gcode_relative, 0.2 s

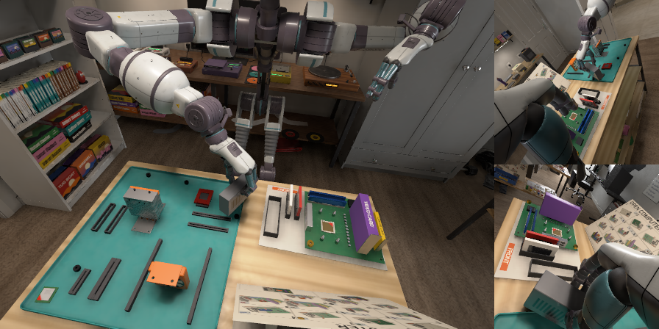R 644 -4 141, -1 0 -100, 48 88 0, 34, tips 22 30 153, 34 85 155, 9 85 154. L 331 429 384, 0 0 -100, -77 64 0, 119, tips 21 12 152, 34 -127 155, 9 -129 155. Base. Camera 1153 62 694, -74 -7 -67, -15 99 7

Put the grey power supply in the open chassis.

T1 G91 G1 X3.1 Y38.3 Z0.3 A0.3 B0.2 C8.3 S19.6
